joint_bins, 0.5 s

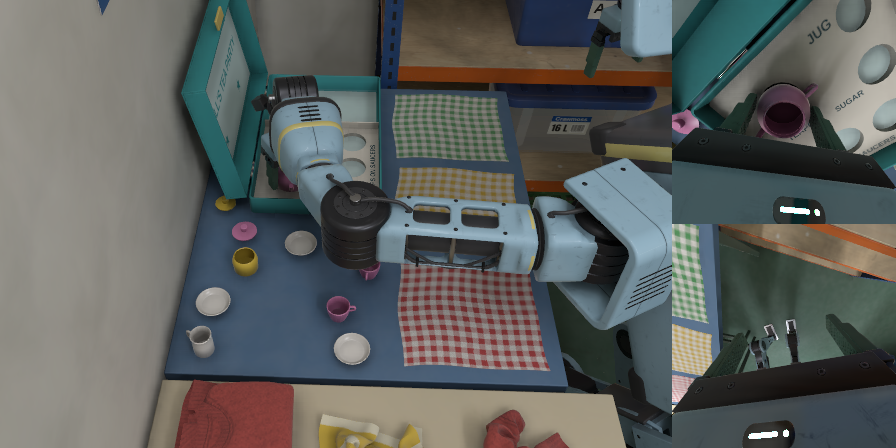R joints 141 36 -86 108 -74 98 -106, 478 -140 166, 0 0 -100, 0 -100 0, 110. L joints 124 65 -88 78 86 -82 23, 594 507 29, 15 3 -99, 18 -98 0, 72. Torso joints 259. Base. Camera -296 833 948, 60 -28 -75, -43 -90 0

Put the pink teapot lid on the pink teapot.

128 128 128 128 128 128 128 255 131 129 130 131 128 122 129 186 128 128 128 128
